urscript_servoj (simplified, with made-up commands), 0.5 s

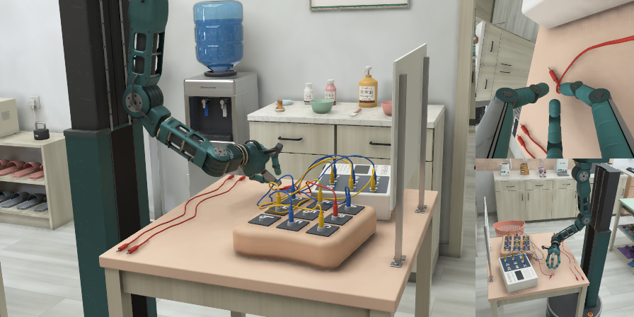R joints 0 -18 78 102 -70 59, 308 205 51, 30 71 -64, -25 -59 -77, 20, tips 0 -19 152, 16 9 152, -16 9 152. Torso joints 824. Base. Camera 912 -1449 552, -39 89 -24, 92 39 -4
servoj([0.0002, -0.3085, 1.3668, 1.7799, -1.2246, 1.0227])
rq_move(221)
set_thumb([0.000, -0.019, 0.152])
set_index([0.016, 0.009, 0.152])
set_middle([-0.016, 0.009, 0.152])
set_torso([0.824])
set_base([0.000, 0.000, 0.0000])

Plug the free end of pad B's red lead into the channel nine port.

servoj([-0.4091, -0.2681, 1.2590, 2.2345, -0.8296, 0.7182])
rq_move(220)
set_base([0.000, 0.000, 0.0001])
